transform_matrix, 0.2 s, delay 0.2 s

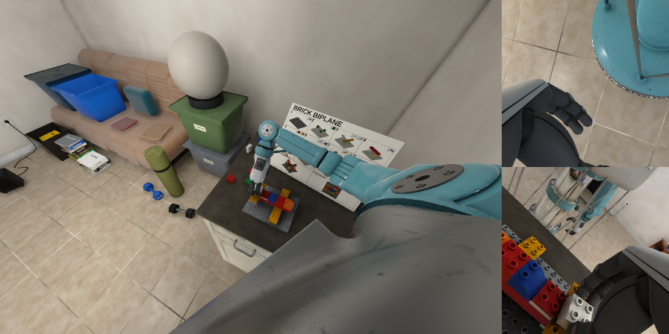R 374 -277 994, 2 2 -100, -49 87 0, 25, tips 11 27 124, 22 66 125, 4 69 125. L -75 280 593, -69 6 -72, -73 -3 69, 52, tips 15 -13 124, 21 -80 125, 4 -80 125. Base. Head -34 49. Camera 88 -44 1534, 54 -37 -75, -57 -82 0
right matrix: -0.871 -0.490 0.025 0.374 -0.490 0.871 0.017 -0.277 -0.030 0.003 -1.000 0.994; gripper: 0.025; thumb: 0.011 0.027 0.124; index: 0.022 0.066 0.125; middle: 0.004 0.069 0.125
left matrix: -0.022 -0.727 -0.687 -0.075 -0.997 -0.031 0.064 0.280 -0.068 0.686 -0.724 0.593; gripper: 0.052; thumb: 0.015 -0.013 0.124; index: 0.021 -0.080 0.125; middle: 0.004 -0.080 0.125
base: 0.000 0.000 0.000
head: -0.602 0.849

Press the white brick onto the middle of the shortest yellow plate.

right matrix: -0.871 -0.491 0.024 0.374 -0.491 0.871 0.016 -0.277 -0.029 0.002 -1.000 0.991; gripper: 0.010; thumb: 0.019 0.062 0.109; index: 0.020 0.043 0.116; middle: 0.004 0.055 0.120
left middle: 0.004 -0.081 0.125
